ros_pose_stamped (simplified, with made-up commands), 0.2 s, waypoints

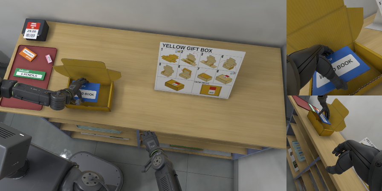R 343 -309 137, 15 15 -98, 69 69 21, 44, tips 12 11 104, 17 67 106, 3 68 106, -11 68 102, -24 69 91. L 468 92 106, 20 -28 -94, -95 -27 -12, 81, tips 13 17 99, 18 -90 102, 3 -96 103, -11 -95 99, -24 -87 86. Base. Camera 147 -372 1303, 33 14 -93, 40 -92 0
right_pose: {position: {x: 0.3430, y: -0.3095, z: 0.1374}, orientation: {x: 0.379, y: 0.920, z: 0.097, w: 0.039}}
right_gripper: {position: 0.0437}
right_thumb: {thumb_x: 0.0121, thumb_y: 0.0111, thumb_z: 0.1043}
right_index: {index_x: 0.0173, index_y: 0.0673, index_z: 0.1057}
right_middle: {middle_x: 0.0034, middle_y: 0.0676, middle_z: 0.1056}
right_ring: {ring_x: -0.0106, ring_y: 0.0678, ring_z: 0.1018}
right_little: {little_x: -0.0235, little_y: 0.0695, little_z: 0.0914}
left_pose: {position: {x: 0.4678, y: 0.0922, z: 0.1064}, orientation: {x: 0.780, y: -0.601, z: 0.165, w: 0.050}}
left_gripper: {position: 0.0806}
left_thumb: {thumb_x: 0.0130, thumb_y: 0.0174, thumb_z: 0.0994}
left_index: {index_x: 0.0176, index_y: -0.0902, index_z: 0.1021}
left_middle: {middle_x: 0.0032, middle_y: -0.0956, middle_z: 0.1028}
left_ring: {ring_x: -0.0105, ring_y: -0.0952, ring_z: 0.0990}
left_little: {little_x: -0.0238, little_y: -0.0874, little_z: 0.0860}
base: {forward: 0.0000, left: 0.0000, turn_left: 0.000}

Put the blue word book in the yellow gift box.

right_pose: {position: {x: 0.3430, y: -0.3096, z: 0.1373}, orientation: {x: 0.379, y: 0.920, z: 0.097, w: 0.039}}
right_gripper: {position: 0.0439}
right_thumb: {thumb_x: 0.0122, thumb_y: 0.0109, thumb_z: 0.1043}
right_index: {index_x: 0.0174, index_y: 0.0678, index_z: 0.1057}
right_ring: {ring_x: -0.0106, ring_y: 0.0679, ring_z: 0.1019}
left_pose: {position: {x: 0.4785, y: 0.0805, z: 0.0602}, orientation: {x: 0.804, y: -0.586, z: 0.094, w: 0.038}}
left_thumb: {thumb_x: 0.0104, thumb_y: 0.0126, thumb_z: 0.1006}
left_index: {index_x: 0.0171, index_y: -0.0898, index_z: 0.1025}
left_middle: {middle_x: 0.0039, middle_y: -0.0890, middle_z: 0.1038}
left_ring: {ring_x: -0.0104, ring_y: -0.0900, ring_z: 0.1008}
left_little: {little_x: -0.0238, little_y: -0.0875, little_z: 0.0861}
